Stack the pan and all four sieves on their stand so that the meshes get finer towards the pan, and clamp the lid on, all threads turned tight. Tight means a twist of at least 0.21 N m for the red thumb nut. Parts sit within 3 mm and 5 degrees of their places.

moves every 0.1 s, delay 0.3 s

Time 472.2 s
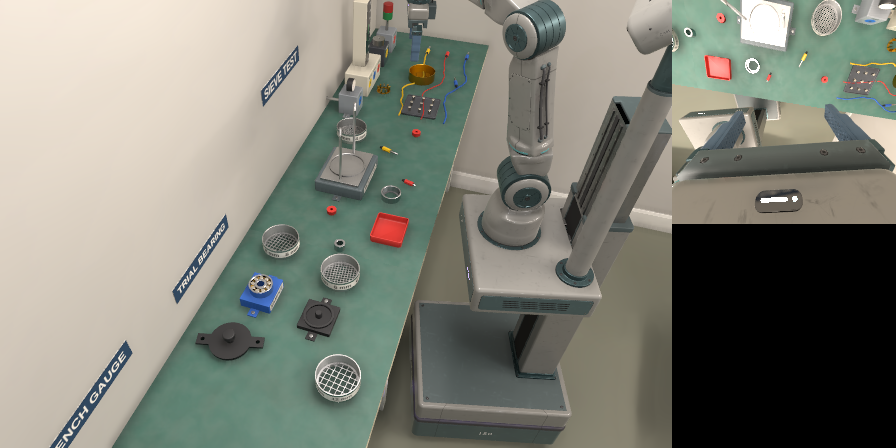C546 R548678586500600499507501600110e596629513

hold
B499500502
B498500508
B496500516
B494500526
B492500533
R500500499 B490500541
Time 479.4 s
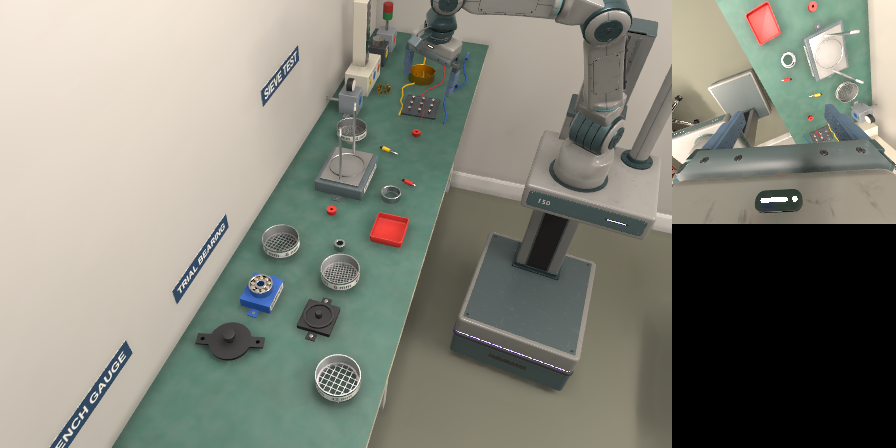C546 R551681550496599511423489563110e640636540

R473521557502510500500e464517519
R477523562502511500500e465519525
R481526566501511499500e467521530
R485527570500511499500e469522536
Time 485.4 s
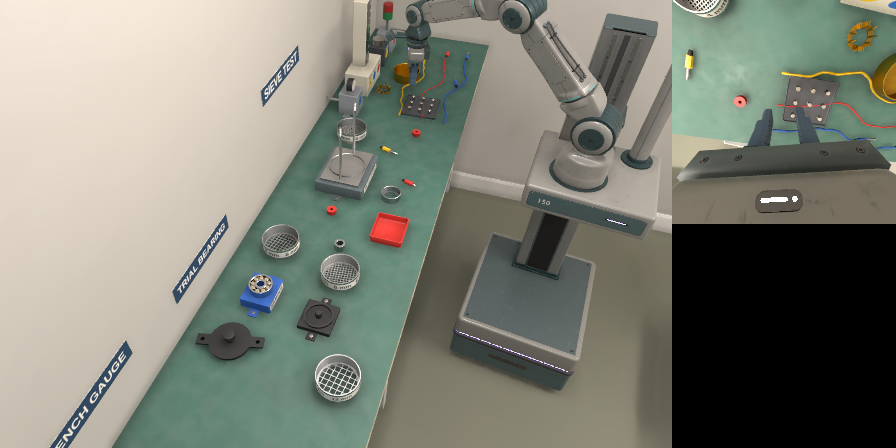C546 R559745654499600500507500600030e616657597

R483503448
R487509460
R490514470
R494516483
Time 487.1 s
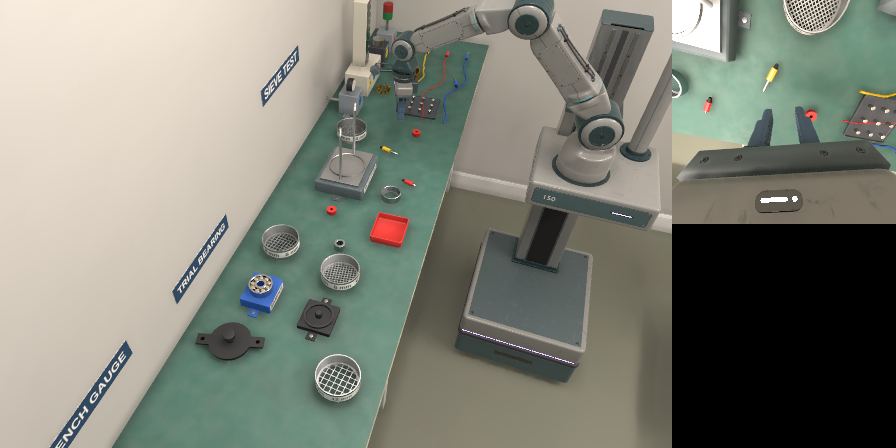C546 R546750614500600500499500600030e616651579

hold
R500500500
hold
hold
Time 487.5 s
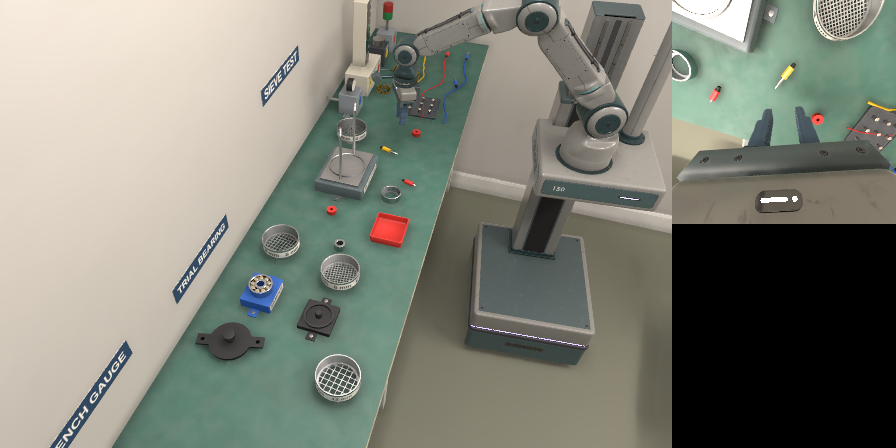C546 R547750608500600500486500599030e621651583

hold
hold
R501492504500499500500
R502484510
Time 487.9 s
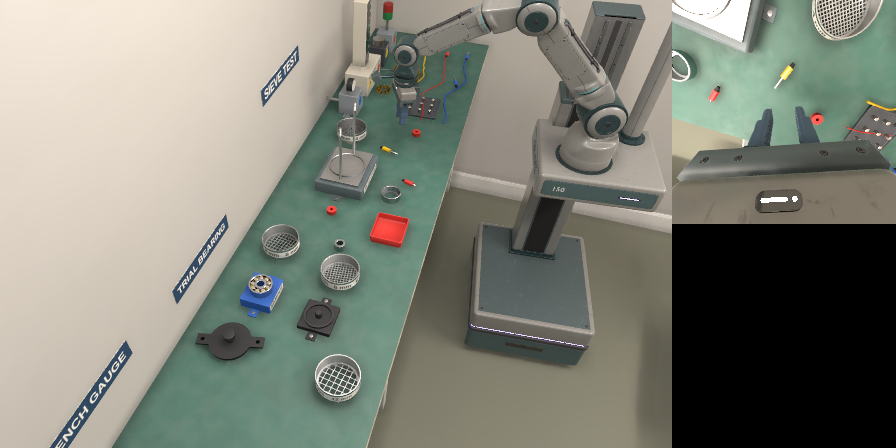C546 R547750609500600500486500599030e621651583

R505482523500498500500
R508486536500497500500
R511491551500496500500
R513496560500496500500
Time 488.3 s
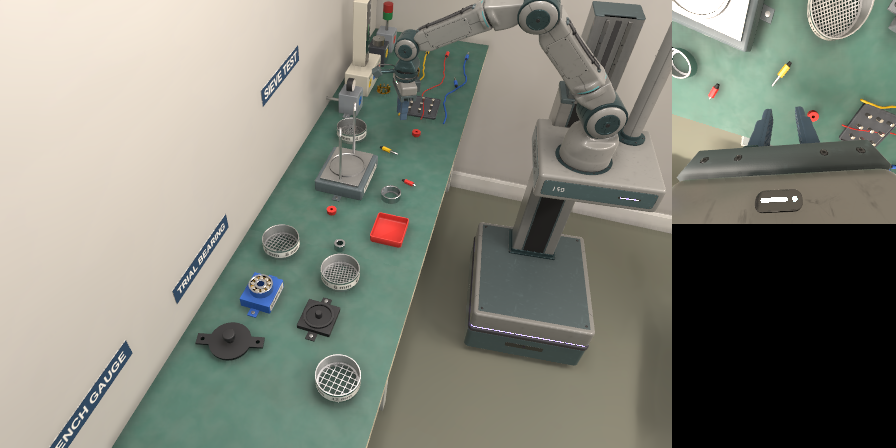C546 R547746611500600500485500599030e622650584

R514502564500495500500
R513506564500495500500
R514508563500495500500
R514509563500495500500
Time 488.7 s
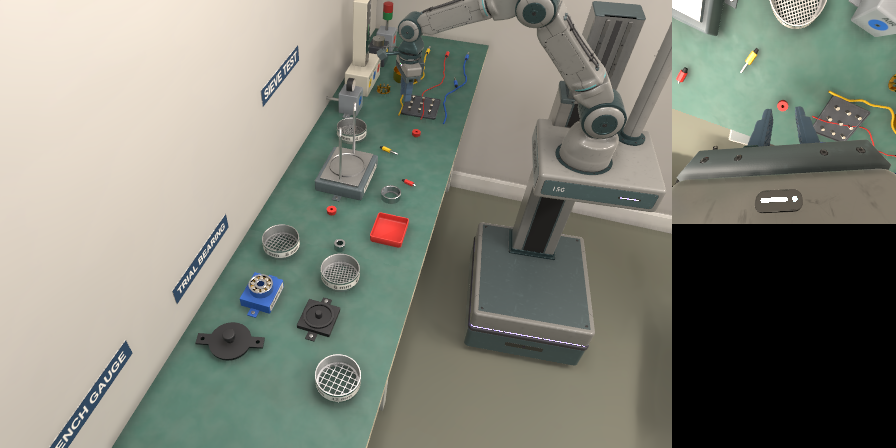C546 R552743633499600500480500598030e623650592

R514510563501495500500
R513512563501496500500
R513513563500496500500
R513515563500495500500
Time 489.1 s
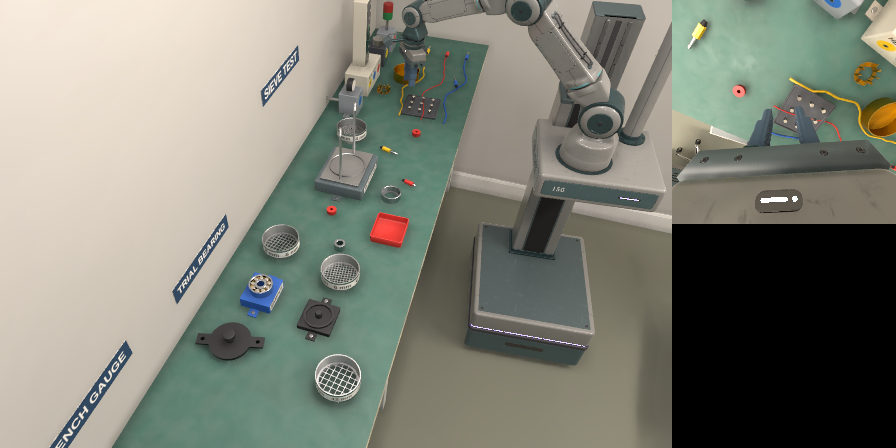C546 R558746659500600499472501596030e622656606

R513517562501495500500
R513518559501495500500
R512520553500495500500
R510522546500496500500
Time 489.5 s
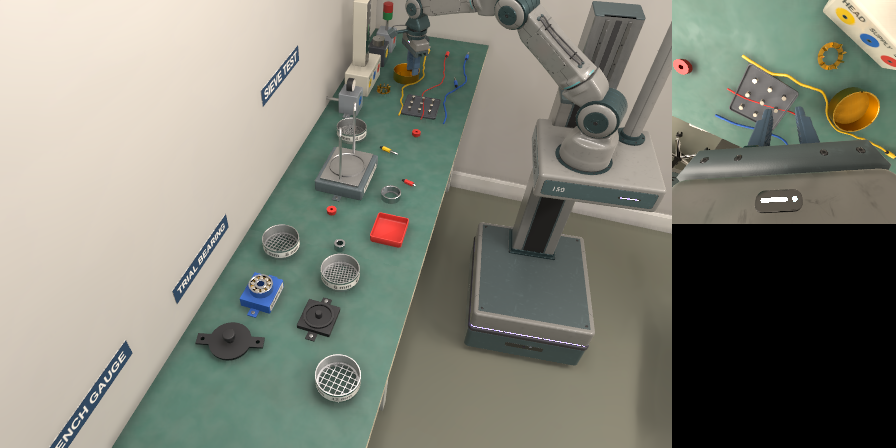C546 R564753689500600500465500594030e621670626

R507523535501496500500
R505522524501497500500
R503518513500498500500
R502514507500498501500
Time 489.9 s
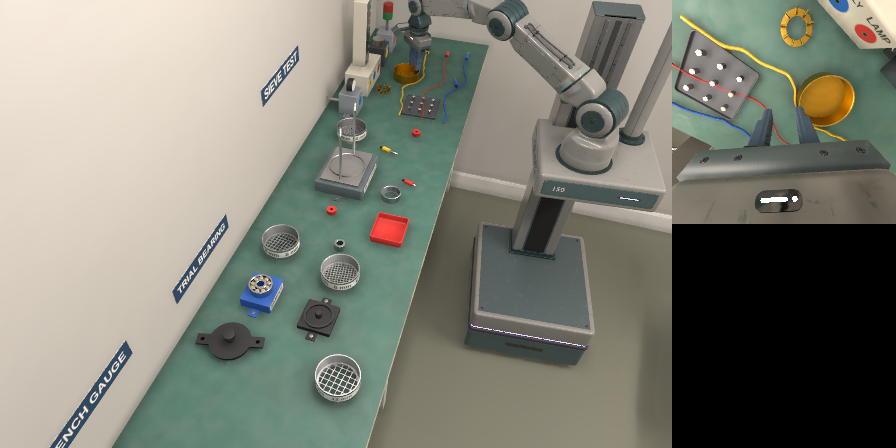C546 R568760707500600499459501591030e621683638

R500507502
hold
hold
hold
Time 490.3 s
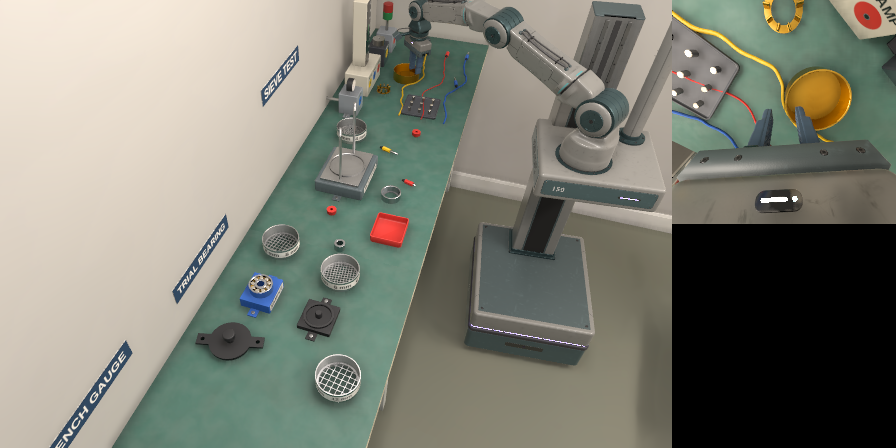C546 R570768712500600500456500590030e622692644

R499504501
R499509502
R499516501
R499519501
R499519500
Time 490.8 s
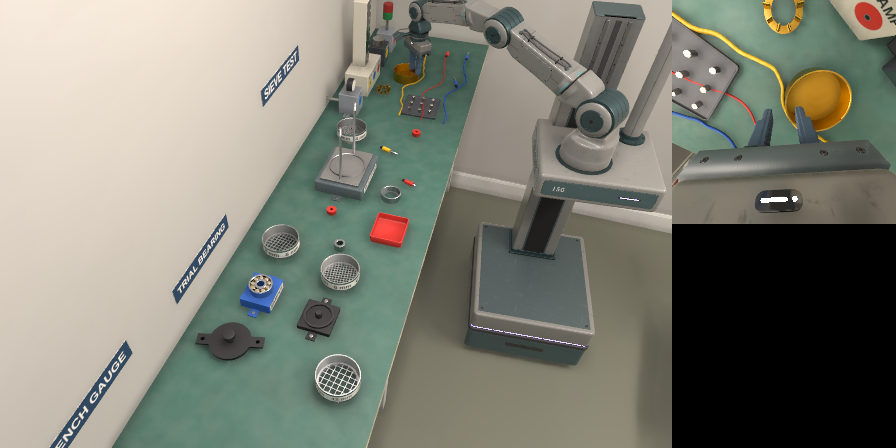C546 R569768712500600500456500590030e621692644

R500515500
R501509500
R500504500
R500502500
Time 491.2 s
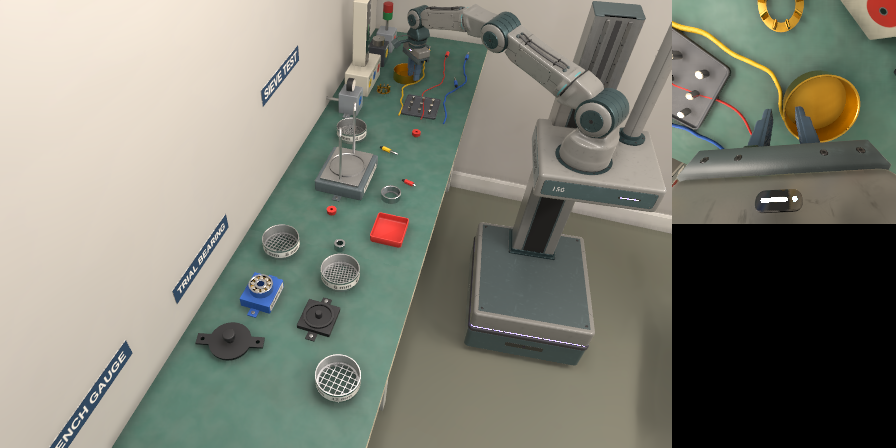C546 R569775713500600500456500590030e621697645

hold
hold
R500500500500500500470
R500500500
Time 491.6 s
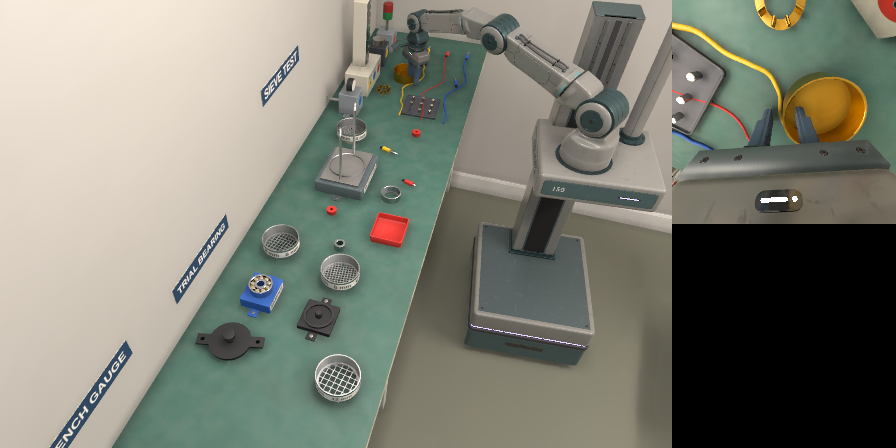C546 R569778713500600500456500590030e620698645

hold
hold
hold
hold
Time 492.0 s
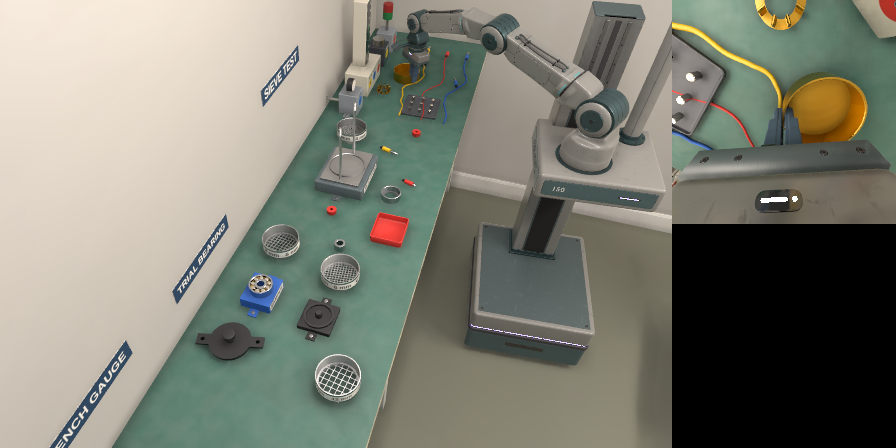C546 R569778713500600500456500590003e620698645

R500490500
R500480499
R500467495
R501460487
R501457471
R501460455
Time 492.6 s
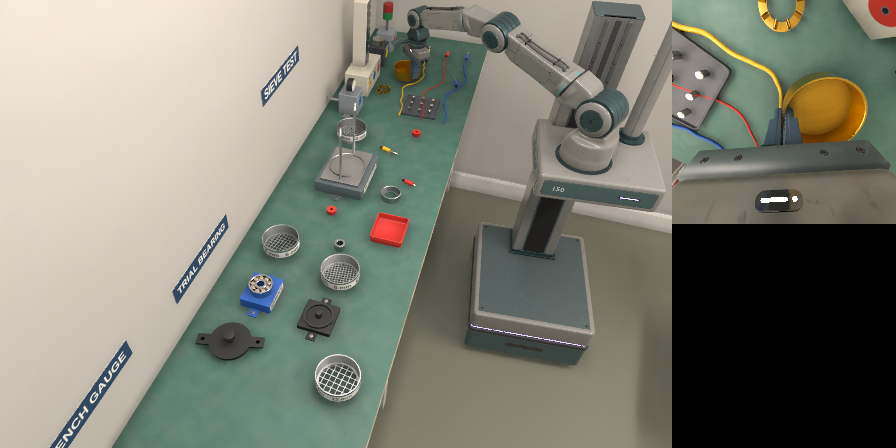C546 R569773712500600499456500590003e621696645

R501467444
R502474439
R503480437
R503483436
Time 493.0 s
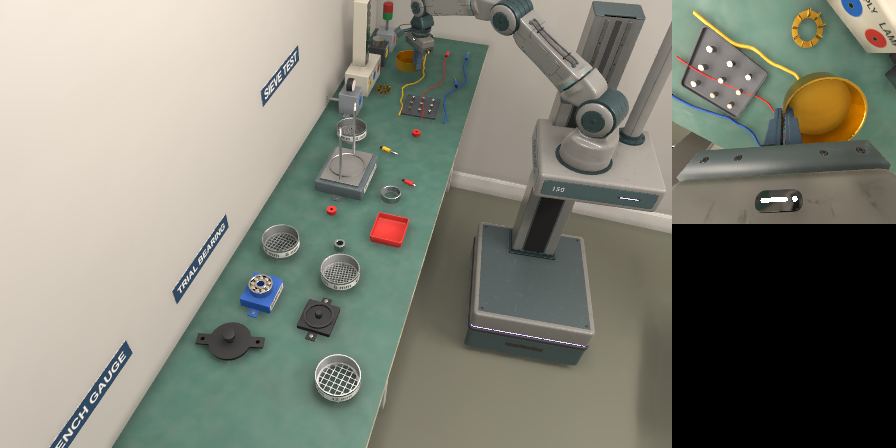C546 R569755695499600500456500590003e623671631

R502486436
R502488435
R502489435
R503490435
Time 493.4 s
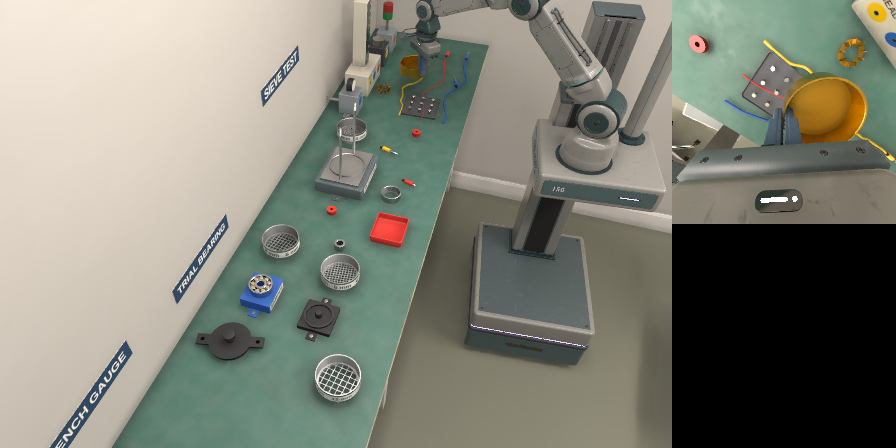C546 R570749672499600500456500590003e627657617

R503491435
R502493434
R502493434
R502494434
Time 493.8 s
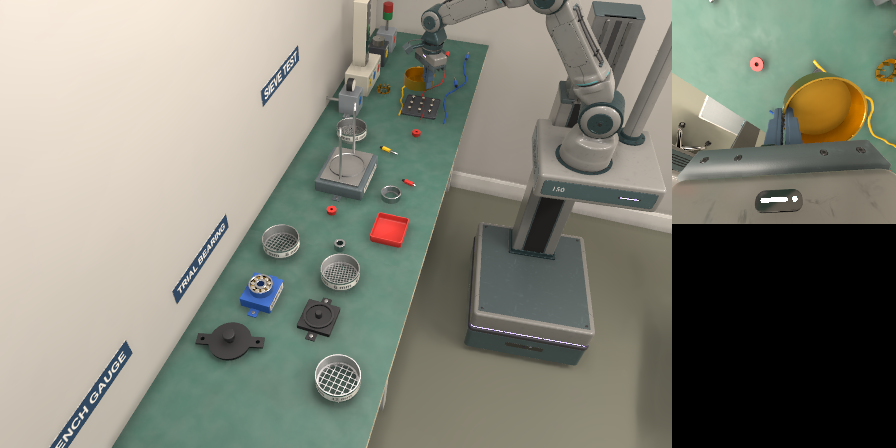C546 R571745645500600500456500590003e633646601

R503495435
R502497434
R502499434
R502501435
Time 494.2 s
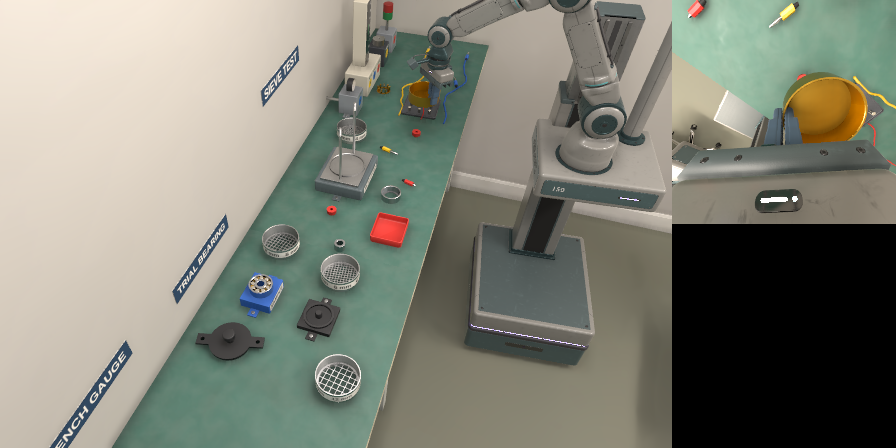C546 R572742617500600500456500590003e640639588

R503503441
R502506448
R502510459
R501513470
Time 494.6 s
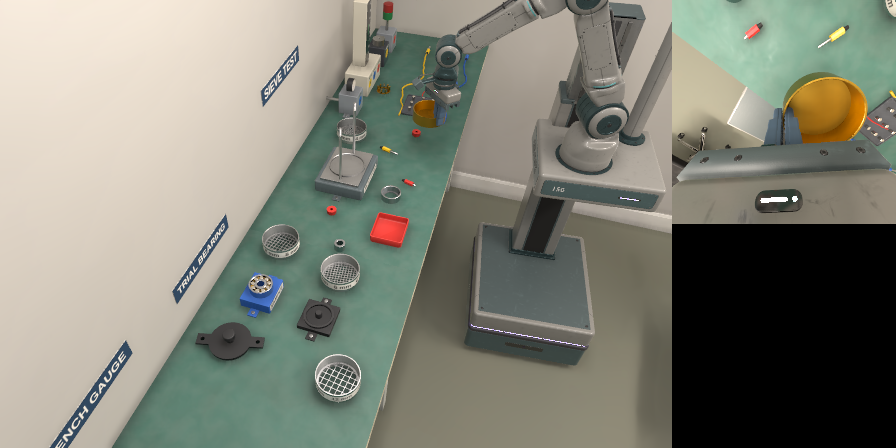C546 R573743590500600500456500590003e645636579

R500513482
R501512491
R500507497
R500502500
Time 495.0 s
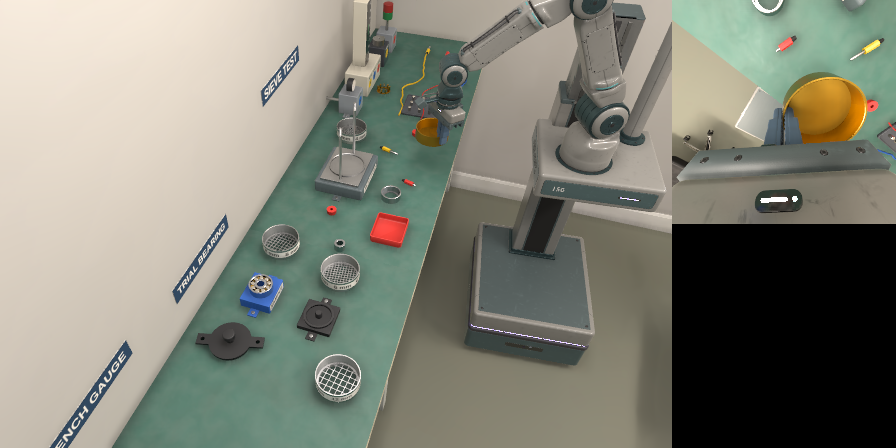C546 R574747575500600500456500590003e644636573

hold
hold
B503500500
B511500502
B523500505
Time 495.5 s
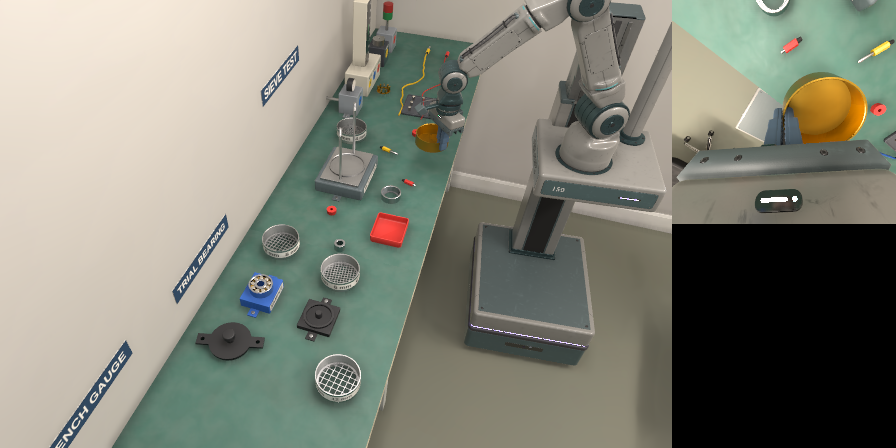C546 R574750573500600500456500590003e643637572

R500499498501500500500 B536501512
B547501518
B555502520
B562502519
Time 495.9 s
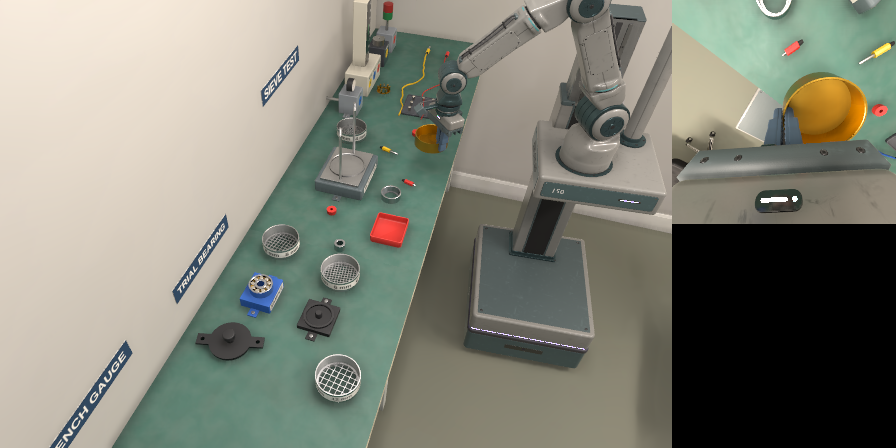C546 R572750571500600499457501590003e641637569

B566503520
B568503518
R500500500 B567503516
B564502513
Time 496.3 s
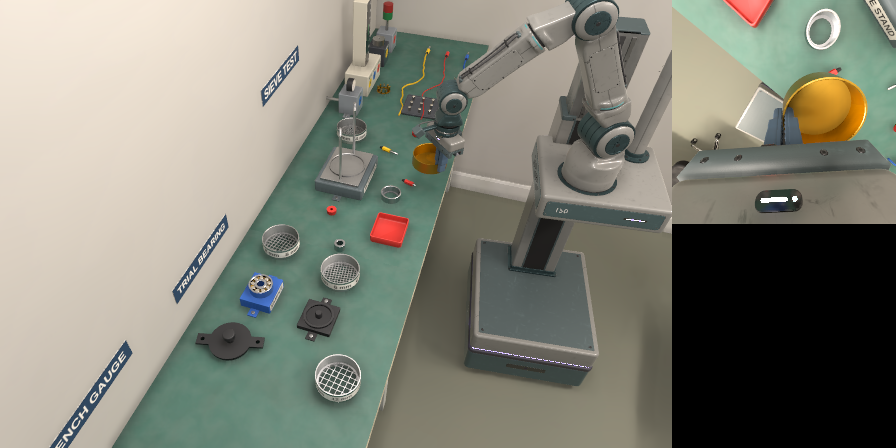C546 R569750545500600500454500589003e638637545

B558502511
B550502510
B541502508
B530502503
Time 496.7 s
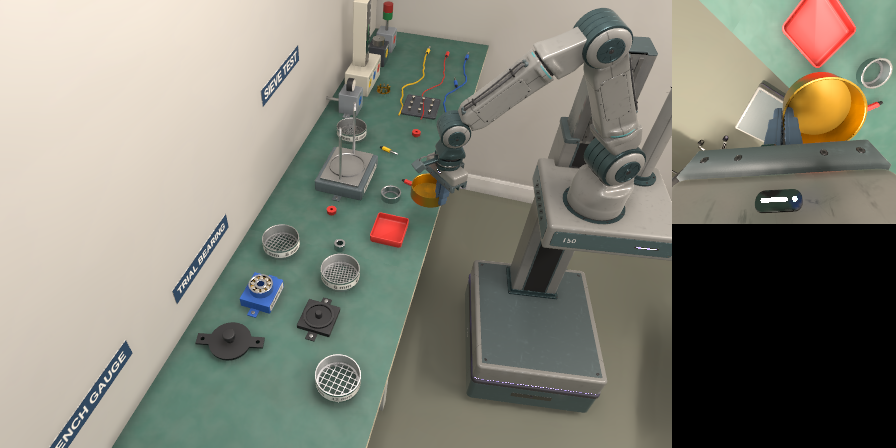C546 R565750511500600500450500586003e634637516

B517502500
B506501496
B502501492
B504501487
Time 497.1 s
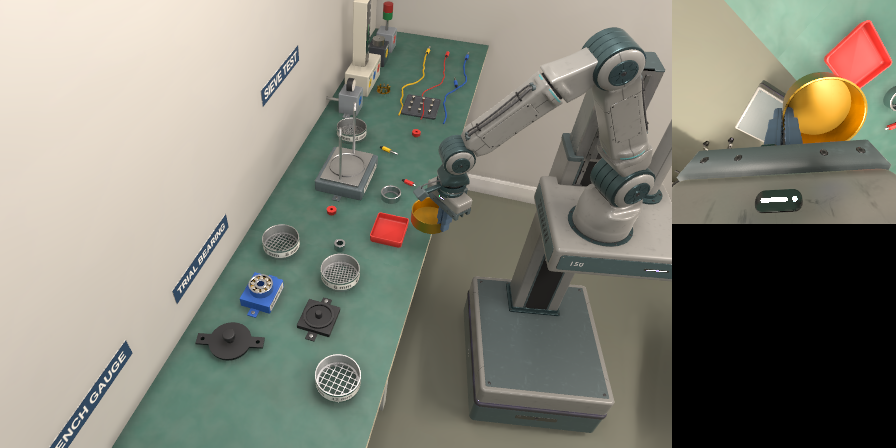C546 R563750490500600500447500585003e632637497

B507501480
R500499500 B511501472
B513501464
B516501457
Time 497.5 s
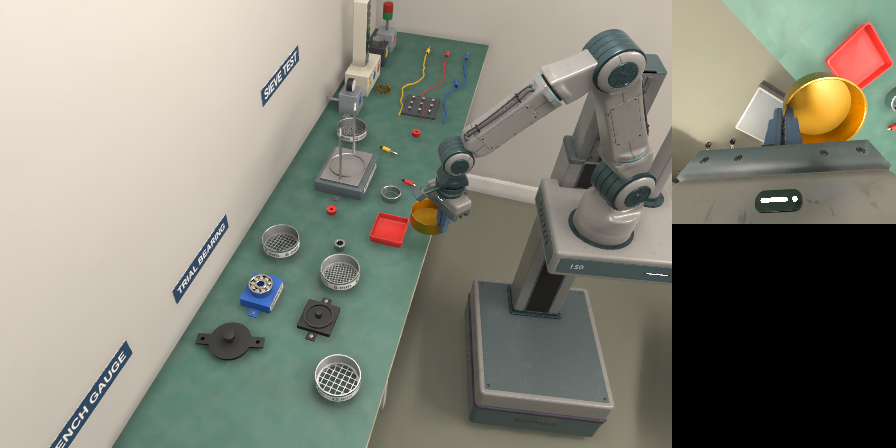C546 R563750490500600500449500586003e631637495

B518501449
B521500442
B523500434
R500500501 B525499428
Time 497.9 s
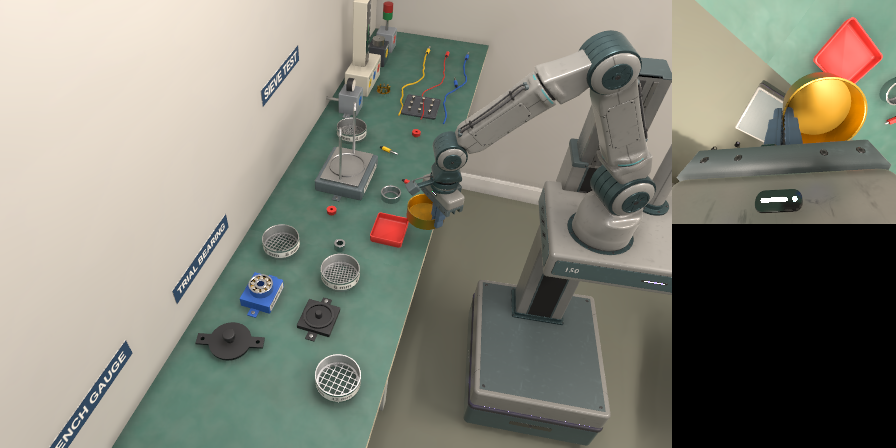C546 R560750495500600500456500590003e629637494

B526499422
R500499501 B528498416
B530498412
B532498409
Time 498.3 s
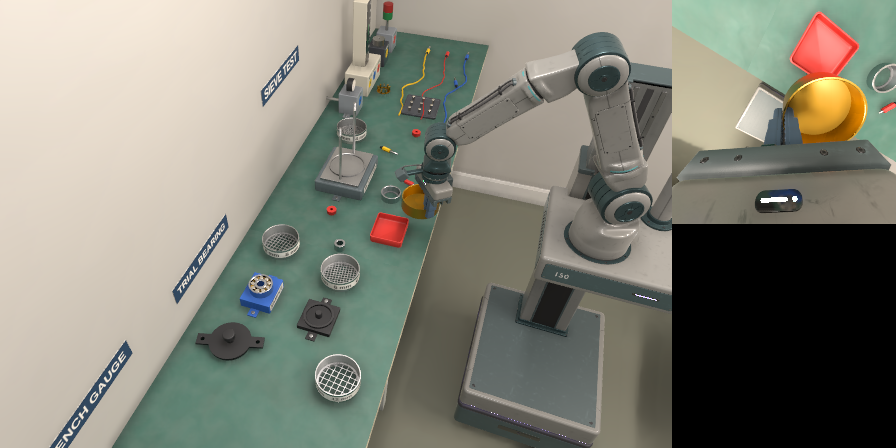C546 R555750505500600500471500596003e623637492

B532497407
B533497404
B534496403
B534496405
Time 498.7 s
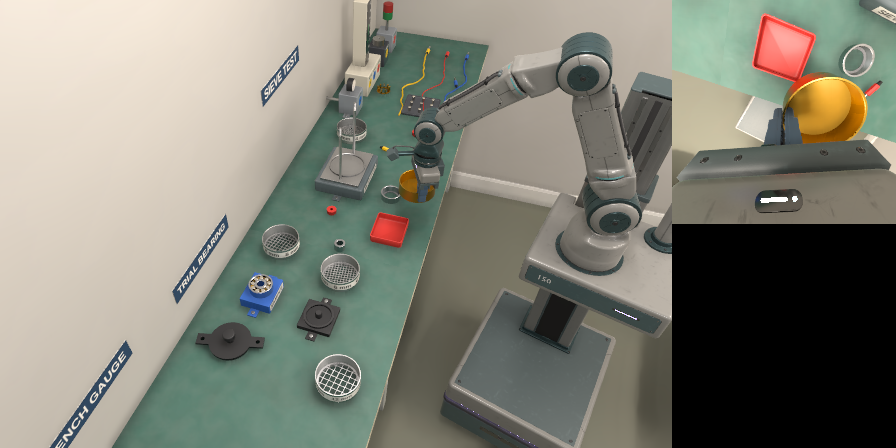C546 R553750520500600500493500600003e616637493

B534496406
B534496408
B534496410
B533496412
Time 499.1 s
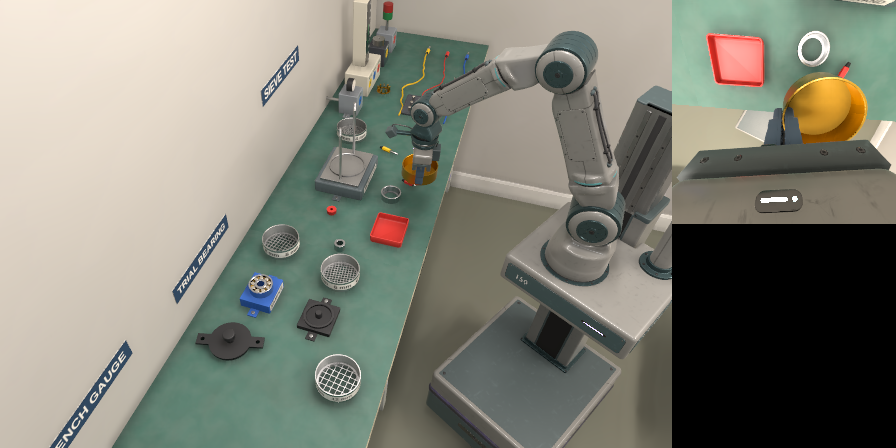C546 R554750540500600500522500597003e606637496

B532496416
B530496420
B529497425
B527497431
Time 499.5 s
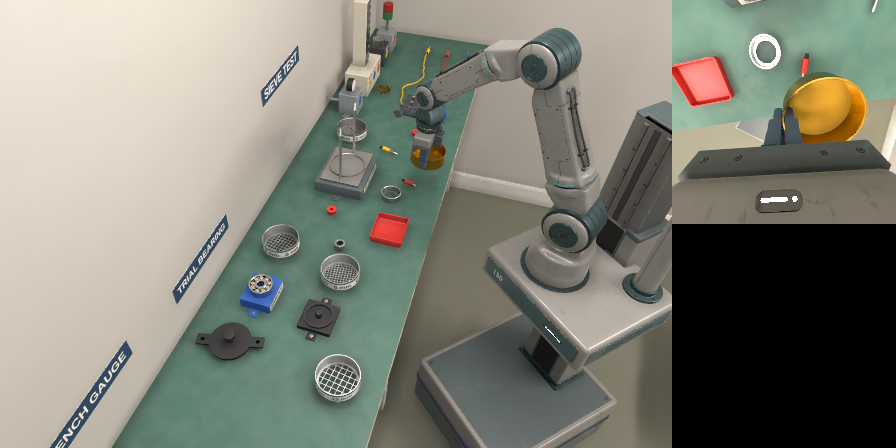C546 R559750554500600500544500590003e600637499

B526497436
B524497440
B522498446
B519498453
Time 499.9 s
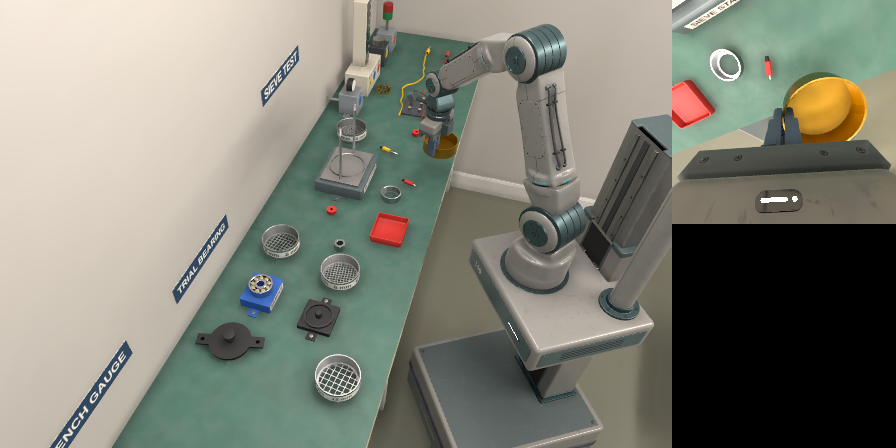C546 R567750567500600500563500578003e595637504

B516498458
B514498463
R500499500 B511498470
R499499500 B509498477
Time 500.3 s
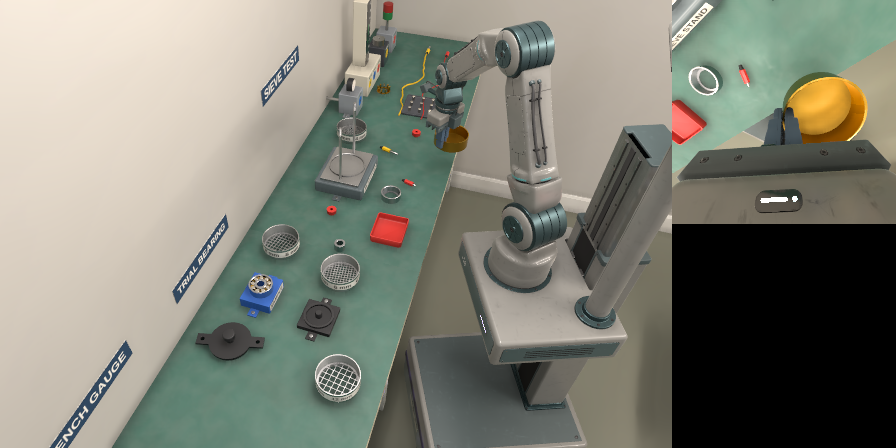C546 R575750576500600500576500565003e591637509

B506498484
R499500499 B503498491
hold
hold
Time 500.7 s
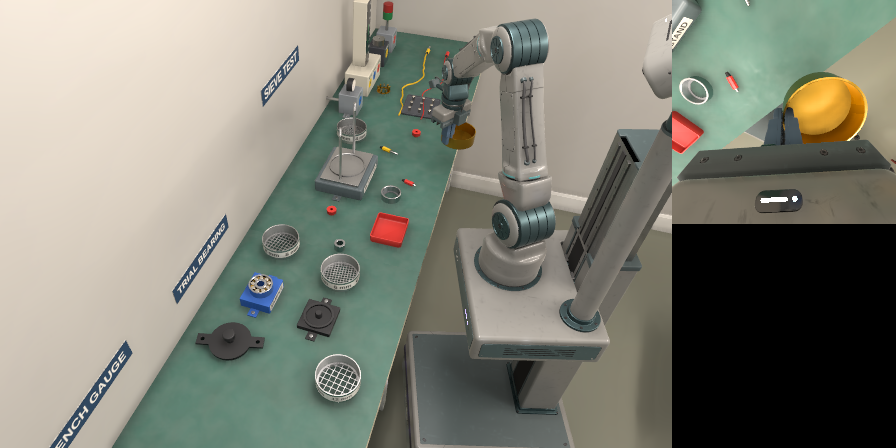C546 R578750579500600500581500559003e590637511

hold
hold
R498490500500493500500 B500500500
R494479499500486500500
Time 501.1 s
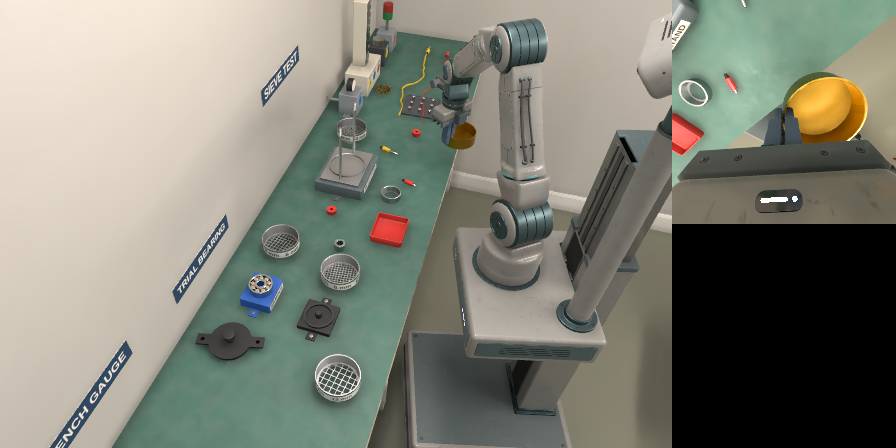C546 R579750580500600500581500558003e589637511

R486469498500477499500
R476464497500469499500
R462459497500460500500
R452457495500454500500
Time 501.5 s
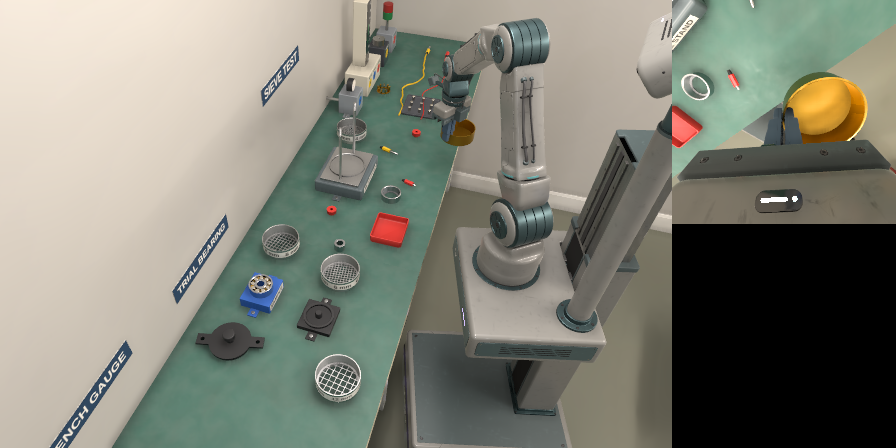C546 R578746580500600500575500566003e590636510

R445458495501451500500
R442462494501451500500
R441465494500451500500
R440469494500450500500
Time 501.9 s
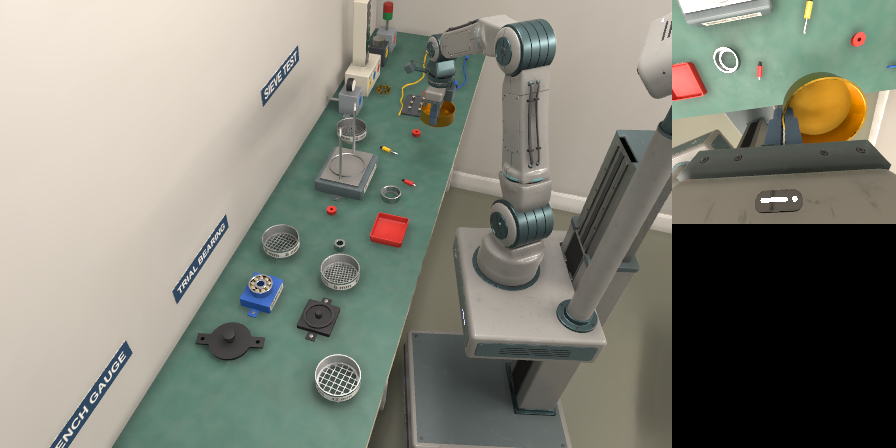C546 R563730578500600500530500595003e590634504

R443475495500450500500
R449483495500452500500
R459495496500457500500
R468505497501464500500
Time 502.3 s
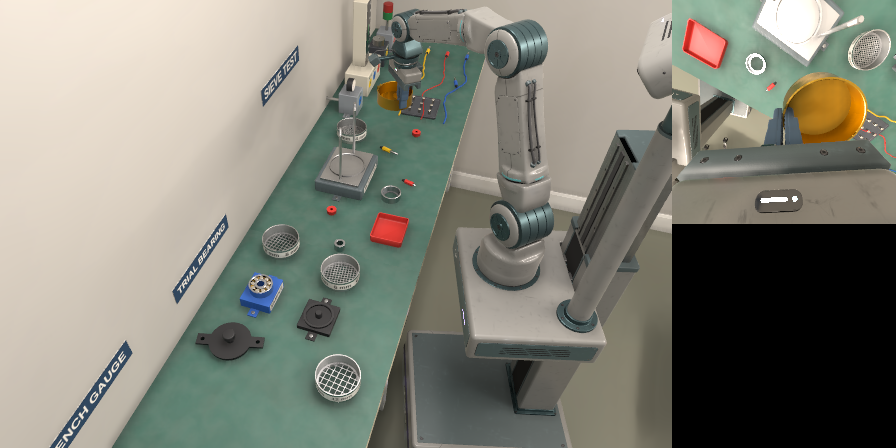C546 R539715576500600500459500591003e585635505

R481511498500473501500
R492511499500481501500
R499508500500490501500
hold
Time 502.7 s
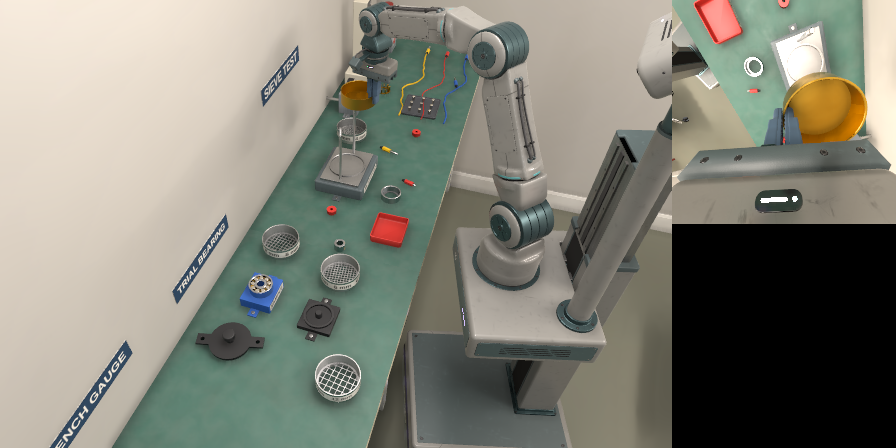C546 R521712574501600500413501550003e579639511

hold
hold
R498503498
R495509495
